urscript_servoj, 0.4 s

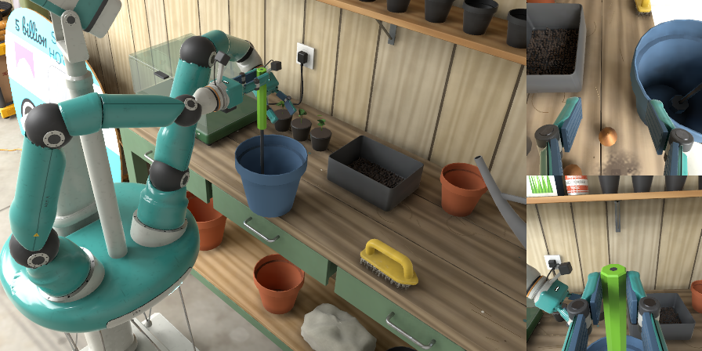R joints -70 31 93 121 23 49, 218 390 1337, -1 100 0, 100 1 0, 23. L joints 110 -1 100 53 91 53, 137 575 1119, 79 -5 -61, -6 -100 1, 64. Torso joints 537. Camera 1077 -462 1938, -56 57 -60, 71 70 0
servoj([-1.2154, 0.5330, 1.6232, 2.1176, 0.4003, 0.8593]) # right
rq_move(193) # right
servoj([1.9202, -0.0256, 1.7535, 0.9281, 1.5962, 0.9270]) # left
rq_move(85) # left
set_torso([0.537])

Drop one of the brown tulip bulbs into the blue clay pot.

servoj([-1.2152, 0.5340, 1.6232, 2.1217, 0.4017, 0.8543]) # right
rq_move(223) # right
servoj([1.9306, -0.0007, 1.9892, 0.9733, 1.2405, 0.8489]) # left
